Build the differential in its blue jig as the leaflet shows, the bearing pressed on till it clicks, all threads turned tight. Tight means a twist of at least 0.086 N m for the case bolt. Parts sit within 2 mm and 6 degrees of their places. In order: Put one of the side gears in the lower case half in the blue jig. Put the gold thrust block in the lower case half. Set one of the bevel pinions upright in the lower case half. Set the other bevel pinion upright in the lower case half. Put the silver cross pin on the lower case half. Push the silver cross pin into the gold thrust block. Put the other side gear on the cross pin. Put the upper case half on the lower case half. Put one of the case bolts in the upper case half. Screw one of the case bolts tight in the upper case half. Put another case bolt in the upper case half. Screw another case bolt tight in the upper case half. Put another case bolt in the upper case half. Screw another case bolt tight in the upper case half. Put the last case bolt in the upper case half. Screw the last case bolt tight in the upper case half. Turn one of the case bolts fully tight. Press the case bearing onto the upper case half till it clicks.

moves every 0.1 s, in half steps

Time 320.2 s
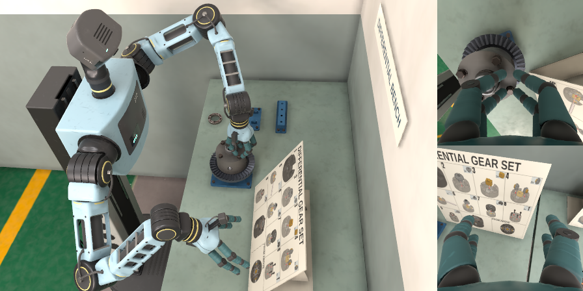C549 R493740374571570509513500401112t518434631i519565631m481565632r481434631e399753363 L499770479500600499589499455008t519512631i519487631m481487631r481513632e478684546

L500508502500514500500t500496498i500506498m500507497r500492497
L506506497500560500500t500496498i500507497m500509496r500490496
L511504490502602500500t500496498i500507497m500510496r500488495
L512504484502632500500t500497499i500506498m500511496r500487495
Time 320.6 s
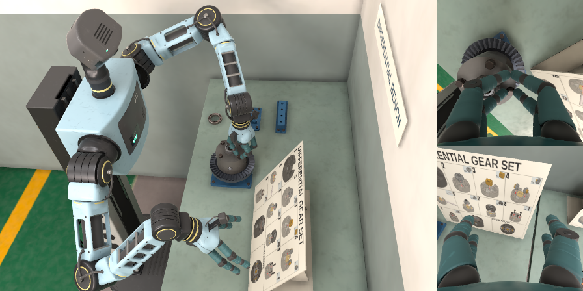C549 R494740374571570509513500401112t518434631i519565631m481565632r481434631e399753363 L500770478500600500571500430000t519508629i519493628m481488630r481513631e478686546

L510504481500650500500t500497498i500505497m500512495r500486494e510522485
L505504479500658500500t500496499i500506498m500513495r500485494
L499504478500660498500t500502501i500497501m500504498r500494498
L495502476500660498500t500503502i500496502m500503499
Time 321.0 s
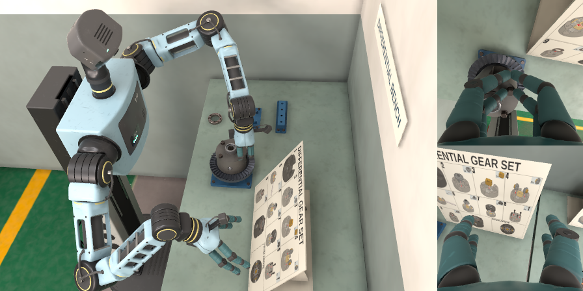C549 R494740373571570509513500401112t518434631i519565631m481565632r481434631e399754363 L502771474500600500496500400000t519508629i519493628m481487630r481513631e480689543

L489502479500662498500t500503501
L485502480500662500500t500500499i500499500m500506498r500492497e507518489
L480502485500662500500t500496498i500506497m500512495r500486495e505514491
L478502489500662500500t500494497i500509495m500514494r500484493e503510496
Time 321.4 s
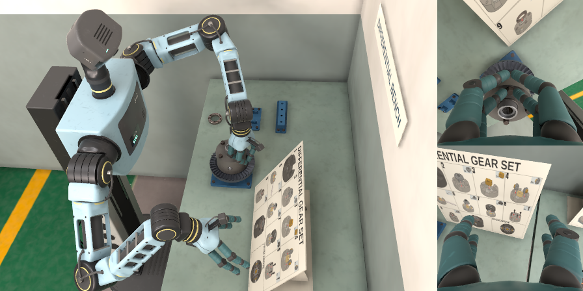C549 R493740373571570509513500401112t518434631i519565631m481565632r481434631e399753363 L500771470500600500421500438000t519508629i519493628m481487630r481512631e481692541

L475502493500660500500t500495498i500508496
L474502499500660500500t500499500i500502500m500510497r500489496
L474502503498660500500t500503502i500496502m500503499r500495499
L475500509500662500500i500496502m500504499
